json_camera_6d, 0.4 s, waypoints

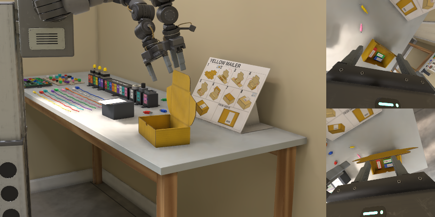R 65 -169 2023, 24 92 31, 34 22 -91, 60. L -4 -146 2188, 36 93 -5, 65 -29 -70, 96. Base. Camera 595, 1 -97 -23
{"right": {"position": [0.065, -0.169, 2.023], "rotation": [0.910, -0.322, 0.261, 0.341, 0.224, -0.913], "gripper": 0.060}, "left": {"position": [-0.004, -0.146, 2.188], "rotation": [0.672, -0.217, 0.708, 0.648, -0.291, -0.704], "gripper": 0.096}, "base": [0.000, 0.000, 0.000]}

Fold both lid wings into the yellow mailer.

{"right": {"position": [0.072, -0.155, 2.028], "rotation": [0.910, -0.322, 0.262, 0.342, 0.223, -0.913], "gripper": 0.060}, "left": {"position": [-0.004, -0.146, 2.188], "rotation": [0.672, -0.217, 0.708, 0.648, -0.291, -0.704], "gripper": 0.096}, "base": [0.000, 0.000, 0.001]}
